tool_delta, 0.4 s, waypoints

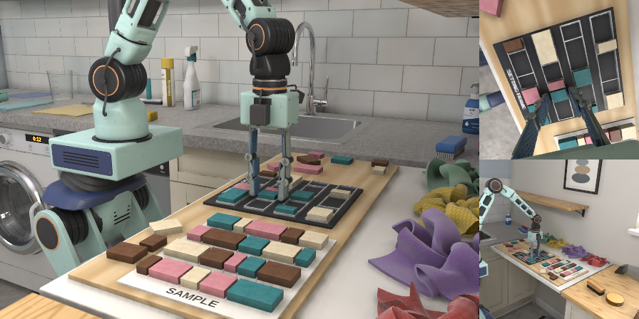R 56 284 846, 0 100 0, 88 0 -48, 47. Base. Camera 325, 0 26 96, 100 0 0

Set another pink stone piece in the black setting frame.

R520500474500500484500 B500500500
